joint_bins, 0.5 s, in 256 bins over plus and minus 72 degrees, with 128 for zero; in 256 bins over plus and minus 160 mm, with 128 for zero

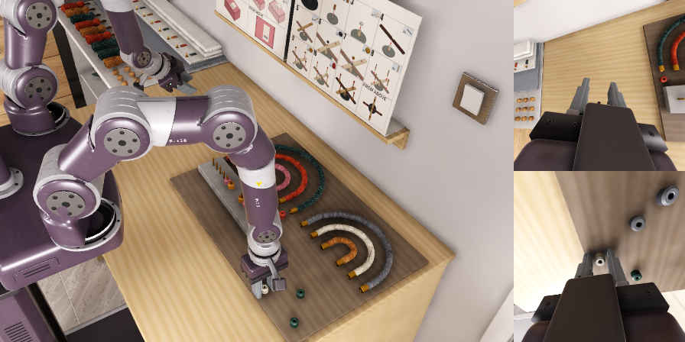R joints 23 44 36 94 0 6 -113, 375 -321 24, 1 0 -100, 100 0 1, 29. L joints 15 19 34 117 0 -34 -34, 482 299 203, 67 18 -72, -18 -90 -39, 36. Torso joints 762. Base. Camera 36 -864 973, 37 64 -67, 86 -50 0

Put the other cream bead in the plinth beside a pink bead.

128 124 128 131 128 130 129 35 128 128 128 128 128 128 128 97 128 128 128 128
